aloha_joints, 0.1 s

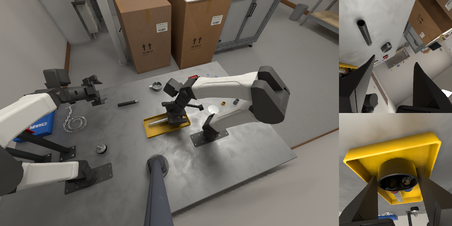R joints 37 -22 146 42 73 -50, 204 -170 19, 2 38 -92, -100 1 -1, 75. L joints 10 -11 129 17 50 -83, 416 158 135, 42 -73 -54, 76 -4 65, 75. Camera -96 -22 630, 48 -17 -86, -33 -94 0
[0.182, -0.190, 2.245, 0.297, 0.877, -1.444, 1.00, 0.641, -0.387, 2.542, 0.729, 1.268, -0.881, 1.00]

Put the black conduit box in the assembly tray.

[0.182, -0.190, 2.245, 0.297, 0.877, -1.444, 1.00, 0.641, -0.388, 2.538, 0.736, 1.268, -0.881, 1.00]
